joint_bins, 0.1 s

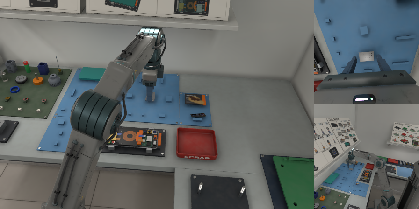R joints 54 25 31 72 -13 87 -104, 504 -291 33, 0 0 -100, 99 -17 0, 61. Torso joints 159. Base. Camera -253 -221 666, 73 -9 -67, -10 -99 3

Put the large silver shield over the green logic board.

128 128 128 129 128 127 128 127 128 128 128 128
